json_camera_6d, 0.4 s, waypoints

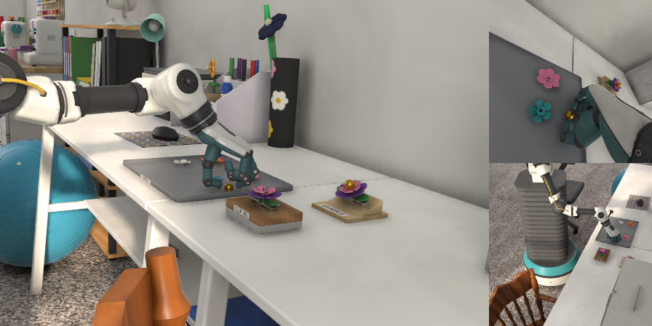R -29 52 1090, -5 98 22, 98 1 18, 14, tips 17 26 107, 18 67 108, 6 43 74, -10 40 66, -22 39 60. Base. Camera 291, 5 -98 -22
{"arm": {"position": [-0.029, 0.052, 1.090], "rotation": [-0.175, -0.222, 0.959, 0.983, 0.009, 0.181], "gripper": 0.014, "thumb": [0.017, 0.026, 0.107], "index": [0.018, 0.067, 0.108], "middle": [0.006, 0.043, 0.074], "ring": [-0.010, 0.040, 0.066], "little": [-0.022, 0.039, 0.060]}, "base": [0.000, 0.000, 0.000]}

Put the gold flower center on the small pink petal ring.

{"arm": {"position": [-0.029, 0.054, 1.091], "rotation": [-0.174, -0.221, 0.960, 0.984, 0.008, 0.180], "gripper": 0.012, "thumb": [0.017, 0.027, 0.107], "index": [0.018, 0.067, 0.107], "middle": [0.005, 0.043, 0.074], "ring": [-0.011, 0.040, 0.066], "little": [-0.021, 0.039, 0.060]}, "base": [0.000, 0.000, 0.000]}
